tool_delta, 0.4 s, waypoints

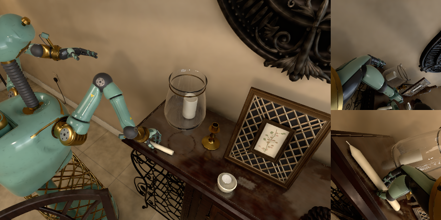R -43 814 588, 25 96 -13, 52 -2 85, 16, tips 13 22 104, 18 50 106, 3 52 105. L -330 493 808, 86 3 -51, -48 -32 -82, 81, tips 13 10 103, 18 -89 104, 3 -89 105. Camera 828, 1 71 70, 100 -1 0

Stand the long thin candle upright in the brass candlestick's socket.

R496500493499502501484t501509498i500494498m500498500 L500500501500500500500
